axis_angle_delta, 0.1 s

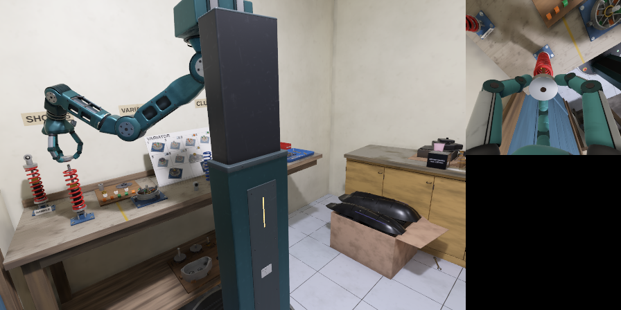R 446 454 1052, 0 0 -100, -91 -42 0, 44, tips 0 -30 152, 26 15 152, -26 15 152. Base. Camera -648 431 1233, 79 -56 -25, -59 -80 -8

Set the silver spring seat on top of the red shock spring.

position: 0.0 -0.1 -0.3; gripper: 2.9; thumb: 0.0 1.6 -0.6; index: -2.0 -1.1 -0.9; middle: 1.9 -1.1 -0.8
